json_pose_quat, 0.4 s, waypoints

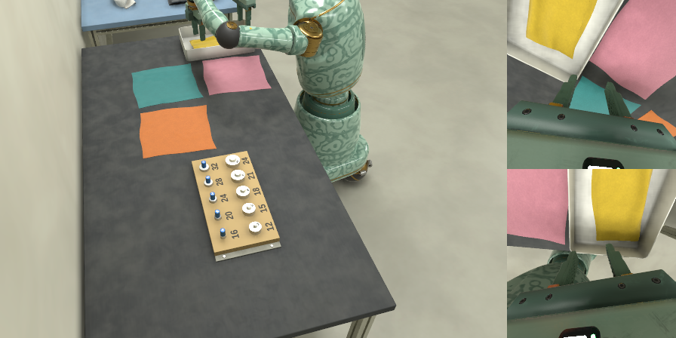R 411 -5 132, 0 0 -100, 62 -78 0, 50. L 584 130 134, 0 0 -100, -61 79 0, 50. Base. Camera 229 1783 1078, 5 -69 -72, -100 -8 0
{"right": {"position": [0.411, -0.005, 0.132], "rotation": [0.001, -0.944, -0.330, -0.002], "gripper": 0.050}, "left": {"position": [0.584, 0.130, 0.134], "rotation": [0.001, 0.325, -0.946, 0.000], "gripper": 0.050}, "base": [0.000, 0.000, 0.000]}

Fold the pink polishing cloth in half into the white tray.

{"right": {"position": [0.425, 0.021, 0.127], "rotation": [0.000, -0.837, -0.548, -0.003]}, "left": {"position": [0.514, 0.221, 0.129], "rotation": [0.002, 0.544, -0.839, 0.000]}}
